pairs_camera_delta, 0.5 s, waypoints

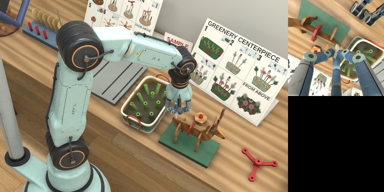R 124 52 1219, 2 65 76, -84 -41 36, 1, tips 0 -12 146, 5 5 145, -6 5 145. Base. Camera 1161, 0 -63 -78

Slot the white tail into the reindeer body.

position x=-1 y=+6 z=+7 rotation rx=-0.6 ry=+1.0 rz=-0.8 grip=+3 thumb thumb_x=+0 thumb_y=+17 thumb_z=-9 index index_x=-17 index_y=-11 index_z=-13 middle middle_x=+17 middle_y=-11 middle_z=-13
